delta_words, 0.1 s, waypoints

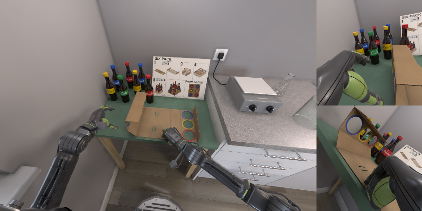R 32 617 359, -34 82 46, -49 -57 66, 0, tips 21 44 80, 17 51 125, 6 43 75, -10 40 66, -22 39 60. L -231 468 379, 36 79 50, 34 39 -86, 91, tips 16 6 125, 23 -100 126, 6 -101 125, -10 -40 66, -22 -39 60. Base. Head 6 45. Camera 627, 0 71 71, 100 0 0

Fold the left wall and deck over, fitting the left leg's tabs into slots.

R right 2 down 14 near 2 tipnear 1 tipright 1t501500500i500497498m500500501r500500500l500500500 L right 12 near 5 tipaway 0 close 11t500495500i501507500m500508500r500501500l499500500 B500500500 E502500
